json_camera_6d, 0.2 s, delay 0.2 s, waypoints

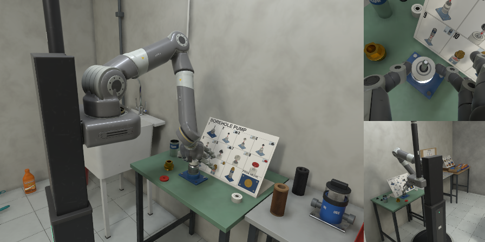R 63 197 1220, 13 53 84, 98 5 -18, 43, tips 0 -36 176, 30 95 176, 0 30 178, -30 95 177. Base. Camera 659, 4 -95 -30
{"arm": {"position": [0.063, 0.197, 1.220], "rotation": [0.142, -0.849, 0.509, 0.981, 0.054, -0.184], "gripper": 0.043, "thumb": [0.000, -0.036, 0.176], "index": [0.030, 0.095, 0.176], "middle": [0.000, 0.030, 0.178], "ring": [-0.030, 0.095, 0.177]}, "base": [0.000, 0.000, 0.000]}

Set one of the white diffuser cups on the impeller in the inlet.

{"arm": {"position": [0.063, 0.202, 1.221], "rotation": [0.142, -0.852, 0.504, 0.981, 0.054, -0.184], "gripper": 0.028, "thumb": [0.000, -0.029, 0.174], "index": [0.030, 0.095, 0.176], "middle": [0.000, 0.018, 0.175], "ring": [-0.030, 0.094, 0.177]}, "base": [0.000, 0.000, 0.000]}
